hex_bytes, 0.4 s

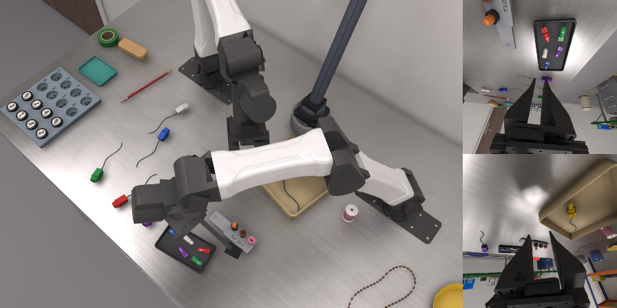R 25 855 519, 4 90 -43, 100 -2 6, 35. L -107 849 326, -30 91 30, -71 0 -70, 17. Camera 1739, -1 86 51, 100 1 0

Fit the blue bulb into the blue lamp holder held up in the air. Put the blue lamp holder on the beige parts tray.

9693D966B948844AAA88373987C915800800800C60
